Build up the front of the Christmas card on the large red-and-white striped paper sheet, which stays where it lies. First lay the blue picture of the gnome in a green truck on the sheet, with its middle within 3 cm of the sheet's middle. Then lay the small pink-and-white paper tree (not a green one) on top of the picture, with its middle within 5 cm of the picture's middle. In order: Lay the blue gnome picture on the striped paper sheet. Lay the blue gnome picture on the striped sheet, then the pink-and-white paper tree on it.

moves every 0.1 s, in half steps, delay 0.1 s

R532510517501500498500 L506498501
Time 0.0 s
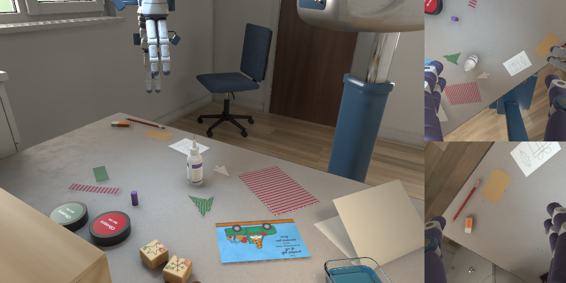C527 R459561465496600499521500402126t500425646i512574647m488574647e528472509 L474536415500600500477500597126t500575645i512426647m488426647e550440433

L502496501
R533510514503498495500
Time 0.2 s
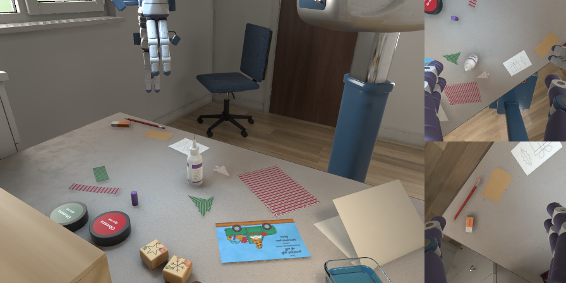C527 R460561465496600498521499402126t500425646i512574647m488574647e529471509 L474536415500600500477500597126t500575645i512426647m488426647e550440433

hold
hold
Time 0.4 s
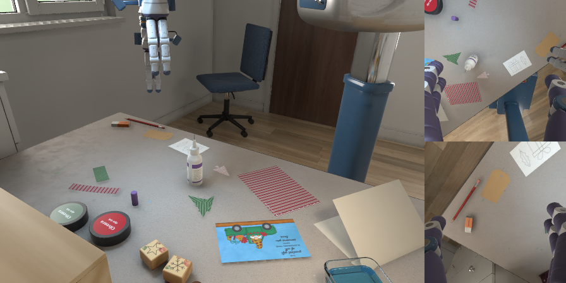C527 R460561464497600499522499402126t500425646i512574647m488574647e529470509 L474536415500600500477500597126t500575645i512426647m488426647e550440433

hold
hold
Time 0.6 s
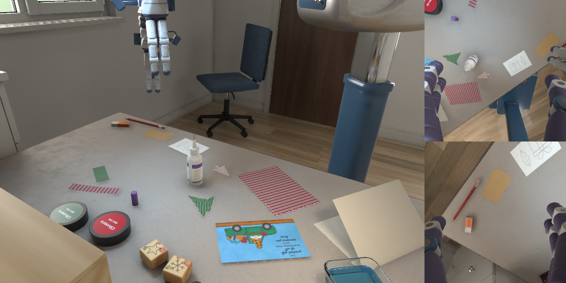C527 R460561465497600499522500402126t500425646i512574647m488574647e529471509 L474536415500600500477500597126t500575645i512426647m488426647e550440433

hold
hold
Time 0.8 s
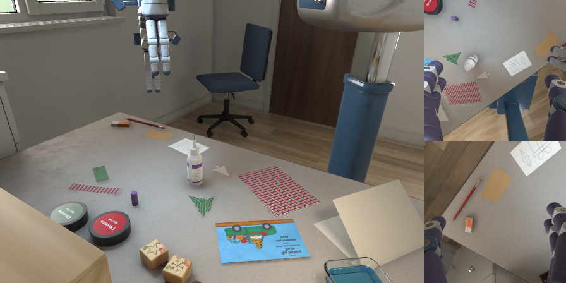C527 R460561465497600499522500402126t500425646i512574647m488574647e529471509 L474536415500600500477500597126t500575645i512426647m488426647e550440433

hold
R530508517
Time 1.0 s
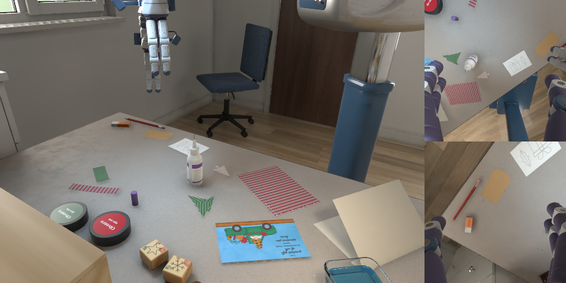C527 R460561465497600499522500402126t500425646i512574647m488574647e529471509 L474536415500600500477500597126t500575645i512426647m488426647e550440433

R532500517e484552510 Le470548492
R532492517e484542510 Le468542493
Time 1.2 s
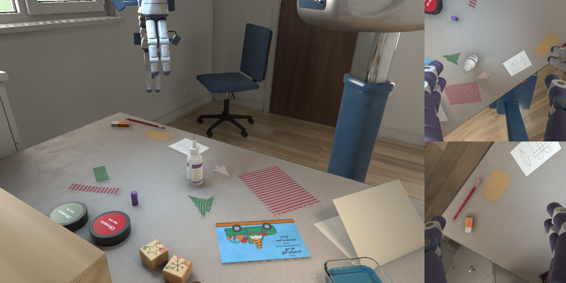C527 R460561465497600499522499402126t500425646i512574647m488574647e529471509 L474536415500600500477500597126t500575645i512426647m488426647e550440433

R532484517e483534512 L506500501e466538492
R533480518e483532512 Le464536492
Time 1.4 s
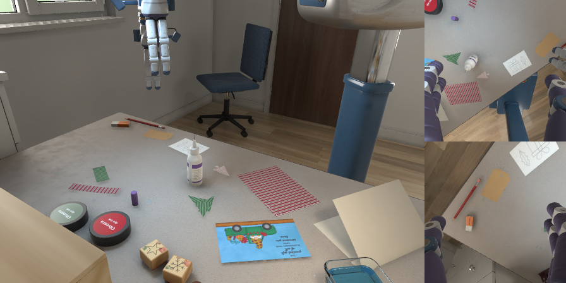C527 R460557465497600499522499402126t500425646i512574647m488574647e529467509 L474536415500600500477500597126t500575645i512426647m488426647e549439433

R532478520e483528512 Le466534492
R532476520e483528512 Le466534492
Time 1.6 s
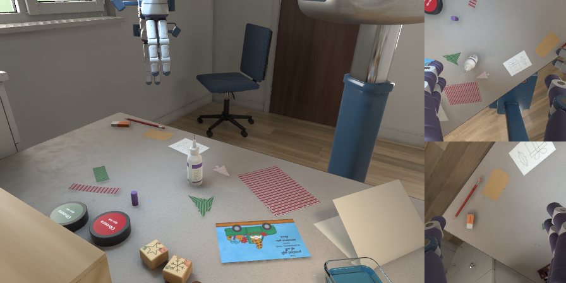C527 R460554465496600499522499402126t500425646i512574647m488574647e529465509 L474536415500600500477500597126t500575645i512426647m488426647e549438433

R532476520e483528512 L505498503e468536493
R535480519e483532512 Le470538494
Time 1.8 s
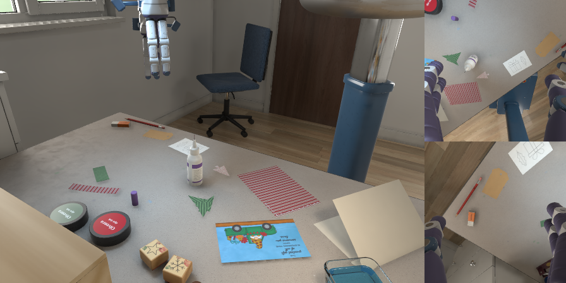C527 R460550465496600499522499402126t500425646i512574647m488574647e529461509 L474536415500600500477500597126t500575645i512426647m488426647e547436433

R537488520e483538512 L506496501e472540493
R536496522503500493500e481548511 L508496502e474544494
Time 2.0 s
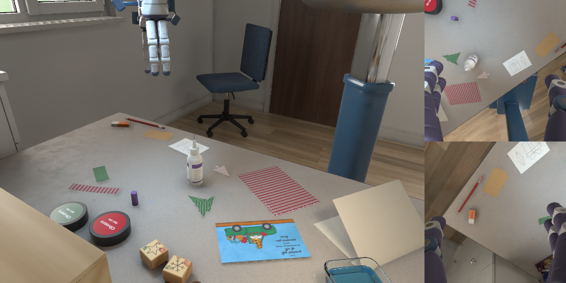C527 R460547465496600498522499402126t500425646i512574647m488574647e529457509 L474536416500600500477500597126t500575645i512426647m488426647e547434433

R534504521 Le476548495
hold
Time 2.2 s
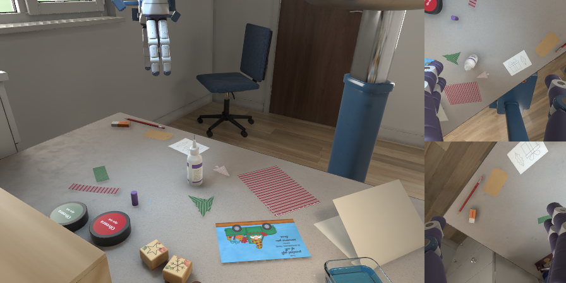C527 R460545465497600498521499402126t500425646i512574647m488574647e529454509 L474536416500600500477500597126t500575645i512426647m488426647e546433432

hold
hold
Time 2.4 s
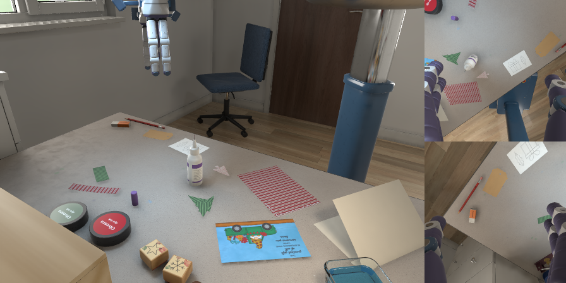C527 R460545465497600498521499402126t500425646i512574647m488574647e529454509 L474536416500600500477500597126t500575645i512426647m488426647e546432432

hold
L527506486499500502500t500495500i500506500m500506500
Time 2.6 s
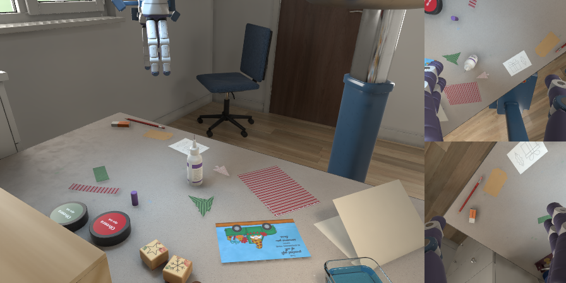C527 R460545465497600498521499402126t500425646i512574647m488574647e529454509 L474536416500600500477500597126t500575645i512426647m488426647e546432432

L548518470t500488500i500512500m500512500
L568528455498502504500t500488500i500512500m500512500
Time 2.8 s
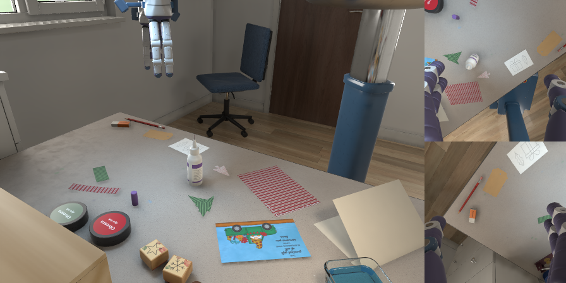C527 R460545465497600498521499402126t500425646i512574647m488574647e529454509 L477537414499600500477500597125t500572646i512430647m488430647e547431432

L579536447t500490500i500511500m500511500
L583540442498502504500t500493500i500511500m500511500
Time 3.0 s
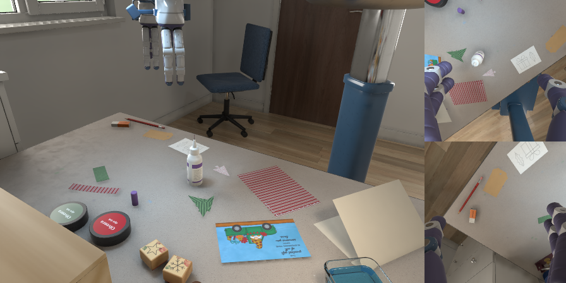C527 R460545465497600498521499402126t500425646i512574647m488574647e529454509 L484541409498600500478500598108t500563646i512438647m488438647e549429428

L580540441t500495500i500509500m500509500
L579544438497502501500t500495500i500504500m500504500
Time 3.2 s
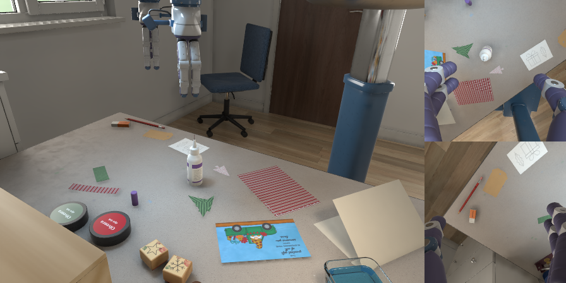C527 R460545465497600498521499402126t500425646i512574647m488574647e529454509 L492545403497600500479500598097t500559646i512445647m488445647e552427421

L577546433497502501500t500494500i500503500m500503500
L572548428t500501500i500503500m500503500
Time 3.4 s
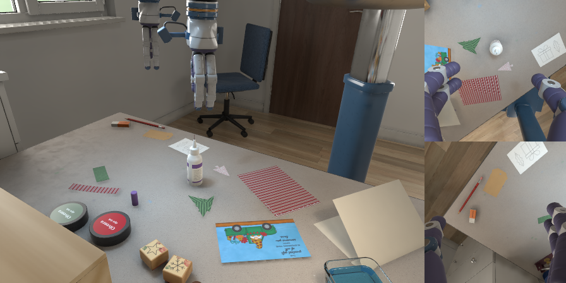C527 R460545465497600498521499402126t500425646i512574647m488574647e529454509 L501551395496600500480500598091t500555646i512447647m488447647e558429410

L571550427497500501500t500499500i500502500m500502500
L567552426t500501500i500500499m500500499
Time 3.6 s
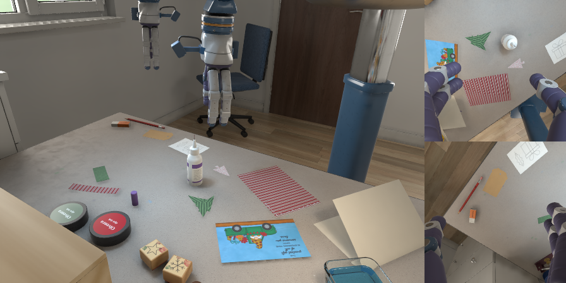C527 R460545465497600498521499402126t500425646i512574647m488574647e529454509 L506556389495600500480499598090t500556646i512449647m488449647e560430405

R534514521 L565552425496502500500t500495500i500503500m500503500
L562552426496502500500t500497500i500499500m500499500
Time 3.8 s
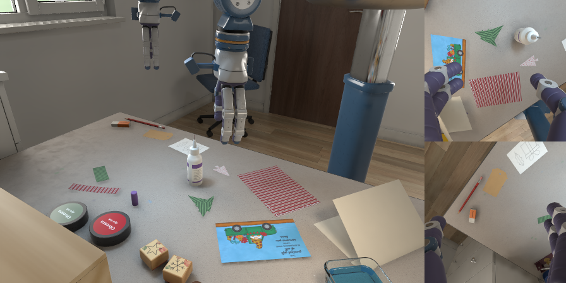C527 R460545465497600498521499402126t500425646i512574647m488574647e529454509 L512562382495600500480499598089t500555646i512449646m488449646e564434398

L562550426496502503500i500499500m500499500
L562552426
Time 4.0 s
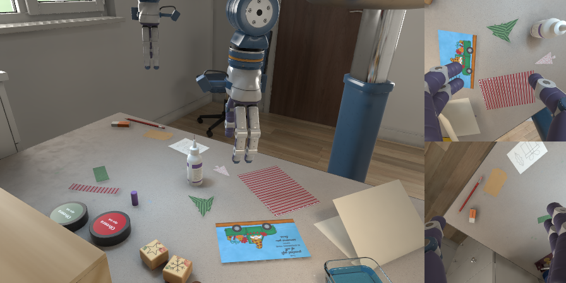C527 R460545465497600498521499402126t500425646i512574647m488574647e529454509 L518568374494600499482500598086t500553646i512450647m488450647e567439392

L562552428496502503500
L559552433494506508500
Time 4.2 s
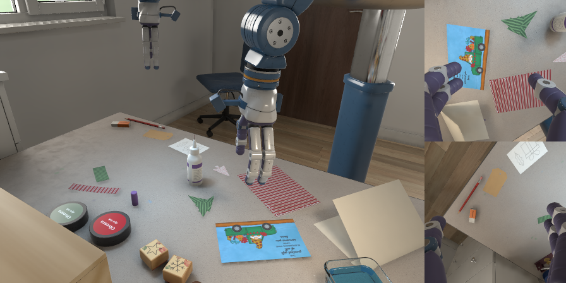C527 R460545465497600498521499402126t500425646i512574647m488574647e529454509 L523574366493600499482499598087t500553646i512449647m488449647e571445386

L555550442492510516500
L544540459493512519500
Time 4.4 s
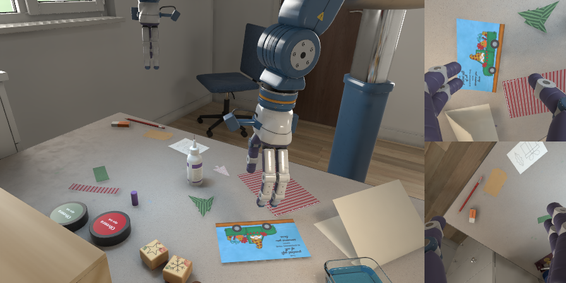C527 R460545465497600498521499402126t500425646i512574647m488574647e529454509 L528580359489599498485500599087t500553646i512449647m488449647e575450382

L530526475495514520500
L524520483492514521500
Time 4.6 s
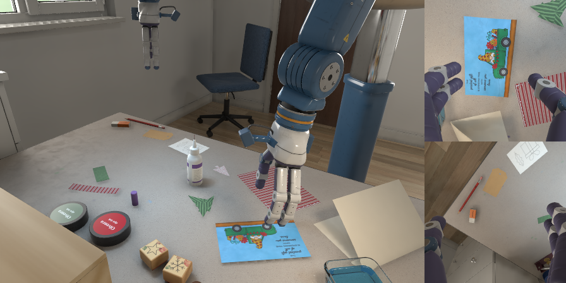C527 R460545465497600498521499402126t500425646i512574647m488574647e529454509 L531585355481598497490501599087t500553646i512449646m488449646e579455379

L517520488491512518500
L513518495493510514500
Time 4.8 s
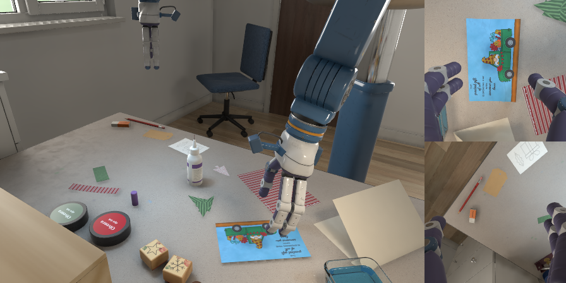C527 R460545465497600498521499402126t500425646i512574647m488574647e529454509 L532588353474596496494503600087t500553646i512449646m488449646e581458377

L510512503498510514500
L509510504499510515500
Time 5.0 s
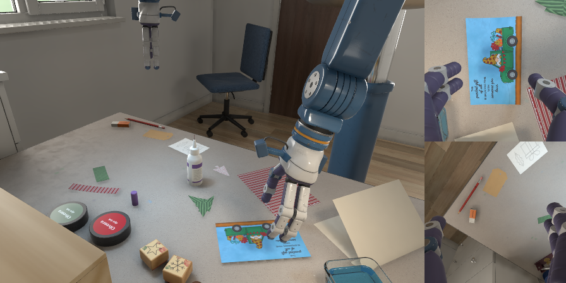C527 R460545465497600498521499402126t500425646i512574647m488574647e529454509 L533590353469595495498504600087t500553646i512449646m488449646e582460377

L507508499496508513500
L507504499497504507500
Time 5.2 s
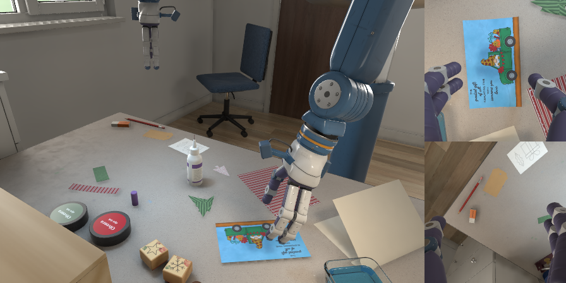C527 R460545465497600498521499402126t500425646i512574647m488574647e529454509 L533591353464593496501505600087t500553646i512449646m488449646e584462376

hold
hold
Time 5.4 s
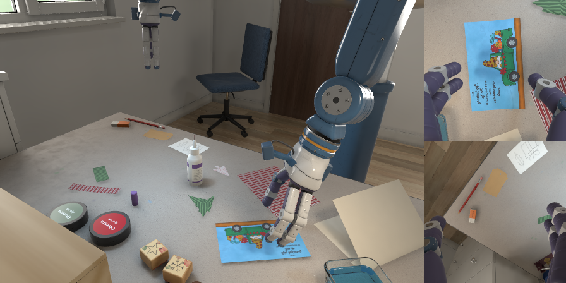C527 R460545465497600498521499402126t500425646i512574647m488574647e529454509 L533592353463593496502505600087t500553646i512449646m488449646e584462376

hold
L506498505
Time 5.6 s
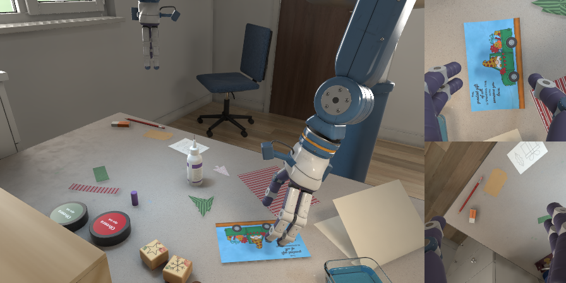C527 R460545465497600498521499402126t500425646i512574647m488574647e529454509 L533592353463593496502505600087t500553646i512449646m488449646e584462376

L508496506
hold
